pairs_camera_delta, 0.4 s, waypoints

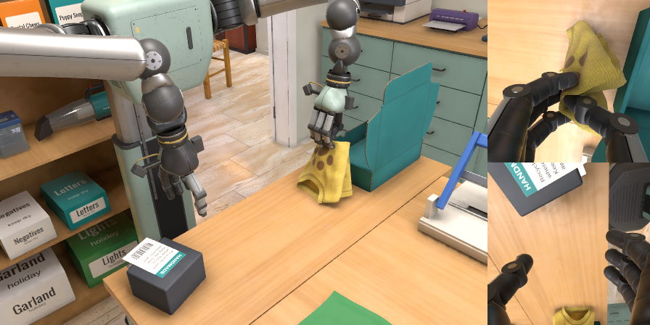R -117 77 923, 14 81 57, -58 -40 71, 80, tips 0 -49 145, 23 48 147, 0 48 147, -23 48 147. L 212 -55 1107, -12 92 38, 76 -17 63, 0, tips 0 4 141, 23 0 143, 0 -13 148, -23 0 143. Base. Camera 706, -7 -85 -52

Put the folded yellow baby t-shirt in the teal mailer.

R: position x=+0 y=+0 z=+0 grip=+1 thumb thumb_x=+0 thumb_y=+0 thumb_z=+0 index index_x=+0 index_y=+0 index_z=+0 middle middle_x=+0 middle_y=+0 middle_z=+0 ring ring_x=+0 ring_y=+0 ring_z=+0 | L: position x=+122 y=-52 z=+89 rotation rx=+0.8 ry=+0.6 rz=-1.0 thumb thumb_x=+0 thumb_y=-10 thumb_z=-6 index index_x=+0 index_y=+1 index_z=-1 middle middle_x=+0 middle_y=+15 middle_z=-6 ring ring_x=+0 ring_y=+0 ring_z=+0 | base forward=+0 left=+0 turn_left=+0.0
